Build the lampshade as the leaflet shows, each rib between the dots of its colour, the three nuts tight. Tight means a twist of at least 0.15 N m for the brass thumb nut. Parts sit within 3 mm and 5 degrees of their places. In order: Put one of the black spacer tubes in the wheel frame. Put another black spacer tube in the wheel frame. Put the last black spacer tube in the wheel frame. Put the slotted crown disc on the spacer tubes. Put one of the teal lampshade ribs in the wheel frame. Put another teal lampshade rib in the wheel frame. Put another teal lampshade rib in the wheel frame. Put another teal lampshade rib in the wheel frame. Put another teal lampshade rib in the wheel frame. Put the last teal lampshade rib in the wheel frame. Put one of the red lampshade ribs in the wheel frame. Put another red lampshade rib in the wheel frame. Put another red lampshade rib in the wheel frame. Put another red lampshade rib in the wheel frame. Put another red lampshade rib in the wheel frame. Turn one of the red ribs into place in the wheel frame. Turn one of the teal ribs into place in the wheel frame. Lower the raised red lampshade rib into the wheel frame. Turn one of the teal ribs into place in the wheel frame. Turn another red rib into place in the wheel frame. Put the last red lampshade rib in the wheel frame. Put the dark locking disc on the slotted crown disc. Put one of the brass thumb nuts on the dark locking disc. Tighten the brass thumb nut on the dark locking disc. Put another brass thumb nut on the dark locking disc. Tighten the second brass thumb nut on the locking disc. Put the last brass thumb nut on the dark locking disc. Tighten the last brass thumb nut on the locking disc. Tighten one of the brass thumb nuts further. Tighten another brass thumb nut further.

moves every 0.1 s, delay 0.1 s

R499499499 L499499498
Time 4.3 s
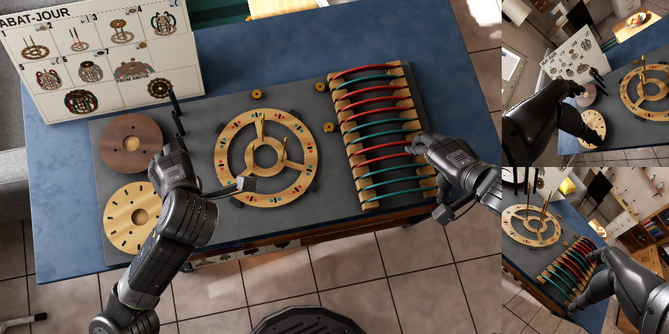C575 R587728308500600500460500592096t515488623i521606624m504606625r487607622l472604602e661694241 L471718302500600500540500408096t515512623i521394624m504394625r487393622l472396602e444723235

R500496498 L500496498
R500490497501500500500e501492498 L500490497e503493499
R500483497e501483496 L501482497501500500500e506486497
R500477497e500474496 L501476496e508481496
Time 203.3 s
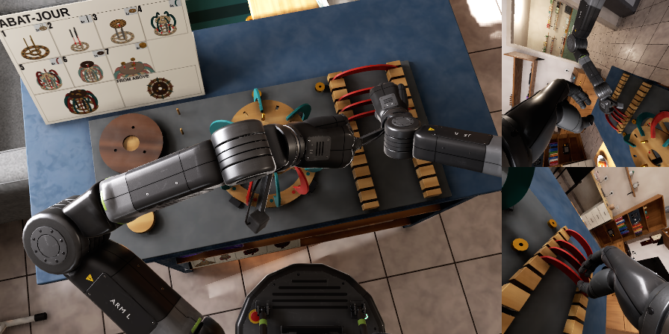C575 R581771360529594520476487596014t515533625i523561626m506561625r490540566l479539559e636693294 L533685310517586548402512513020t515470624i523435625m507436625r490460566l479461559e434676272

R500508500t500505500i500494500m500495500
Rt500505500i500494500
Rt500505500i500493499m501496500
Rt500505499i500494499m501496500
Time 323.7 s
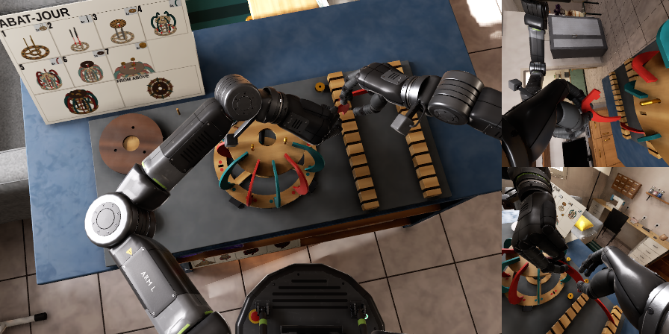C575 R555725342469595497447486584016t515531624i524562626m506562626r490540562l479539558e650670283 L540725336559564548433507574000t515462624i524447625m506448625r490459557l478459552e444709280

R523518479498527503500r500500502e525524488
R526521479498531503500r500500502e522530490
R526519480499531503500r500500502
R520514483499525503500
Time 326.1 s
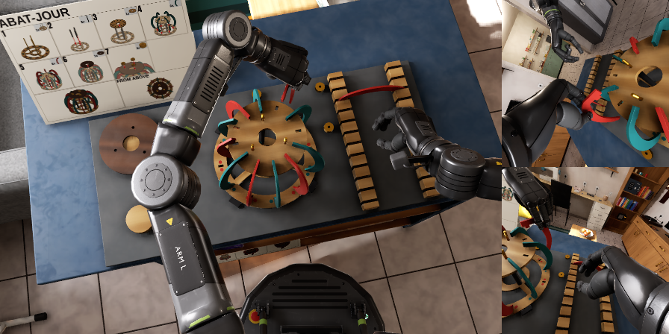C575 R569736331465593513502487599016t515531624i524562626m506562626r490540566l479539560e661682278 L521740362520596520410510542000t515463624i524447625m506448625r490457556l478458551e465699294

L492524496495498503500
L499514498
L500505499
L500500498500500500500
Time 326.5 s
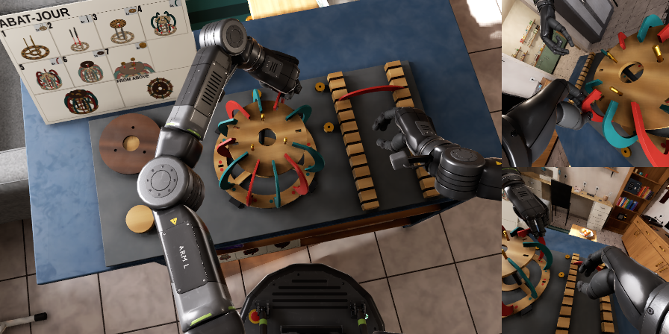C575 R569736331465593513502487599016t515531624i524562626m506562626r490540566l479539560e661682278 L519748361517597515409510540000t515463624i524447625m506448625r490457556l478458551e467702294

hold
hold
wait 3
L501501499499500501500
L501502500497499503500
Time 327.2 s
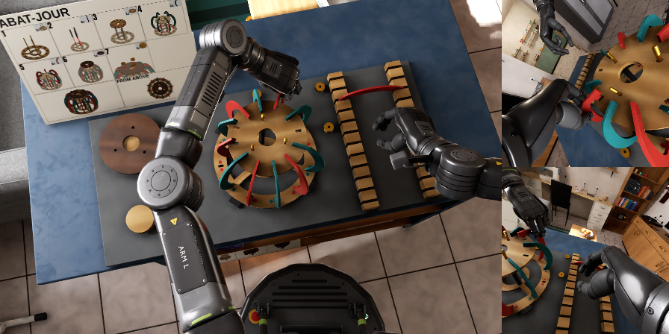C575 R569736331465593513502487599016t515531624i524562626m506562626r490540566l479539560e661682278 L519748361517597515409510539000t515463624i524447625m506448625r490457556l478458551e467702294

L501502499
L501501499
L500502499
L499502499
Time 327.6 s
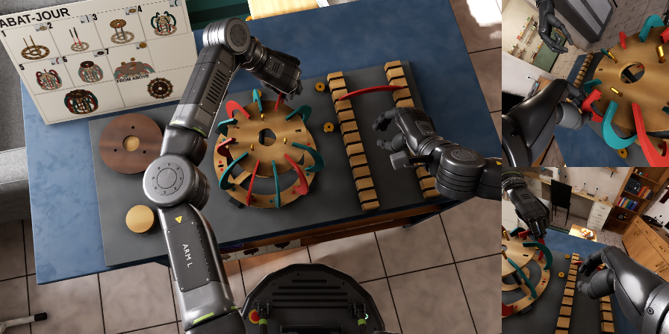C575 R569736331465593513502487599016t515531624i524562626m506562626r490540566l479539560e661682278 L519749361514598513408508538000t515463624i524447625m506448625r490457556l478458551e469702295

L499502498
L500501499t499485494
L500500499
L500500499
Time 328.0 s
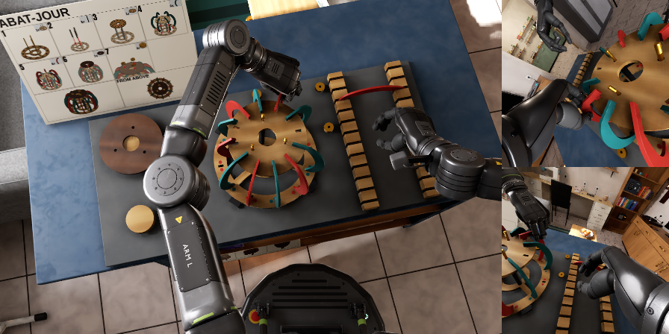C575 R569736331465593513502487599016t515531624i524562626m506562626r490540566l479539560e661682278 L519750361514598513408509538000t515463624i524447625m506448625r490457556l478458551e469702295

Le500496500
hold
hold
hold
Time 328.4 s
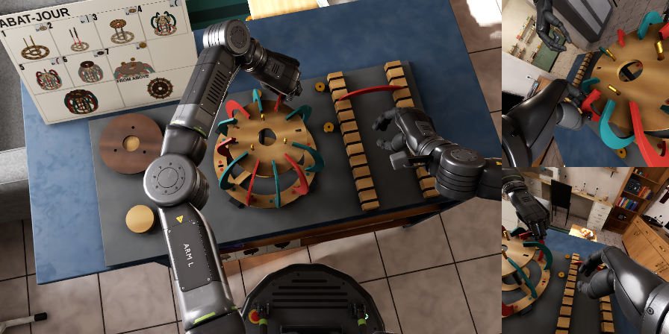C575 R569735331465593513502487599016t515531624i524562626m506562626r490540566l479539560e661682278 L519751361514598513408508538000t515463624i524447625m506448625r490457556l478458551e469701295

hold
L500495498
L500493498
L500494499
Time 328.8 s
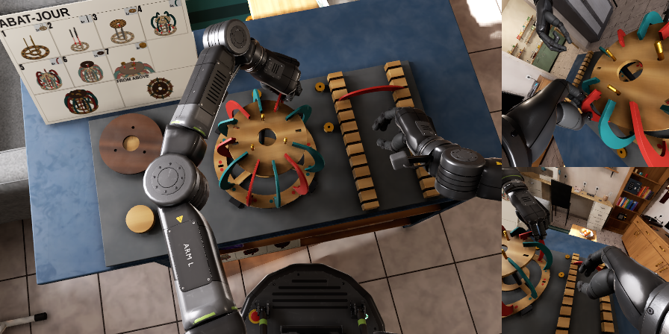C575 R569736331465593513502487599016t515531624i524562626m506562626r490540566l479539560e661682278 L519750361514598513408508538000t514463624i524447625m506448625r490457556l478458551e468701295

L500497499
hold
hold
hold
L500499498500499500500
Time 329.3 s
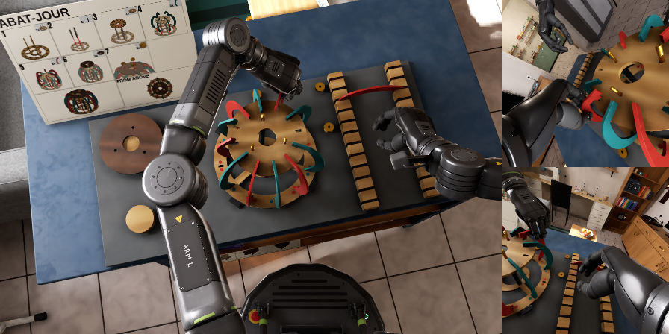C575 R569736331465593513502487599016t515531624i524562626m506562626r490540566l479539560e661682278 L519749361514598513408508538000t514463624i524447625m506448625r490457556l478458551e468701295

L500499498501498499500
L499500498
L499501499
L499502499
